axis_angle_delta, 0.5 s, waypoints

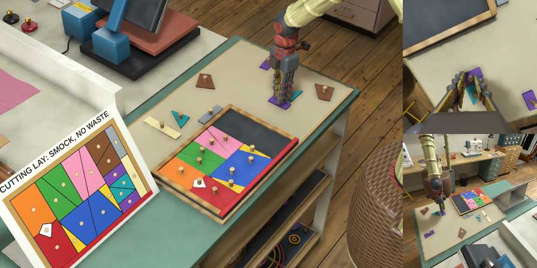R 574 -60 55, -1 0 -100, 96 -26 -1, 25. Base. Camera -300 1231 1354, 50 -52 -69, -73 -69 -1

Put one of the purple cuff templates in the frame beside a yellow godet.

position: 0.0 0.0 -0.9; rotation: -0.66 -0.75 0.11 0.3
base: 0.0 0.0 0.0
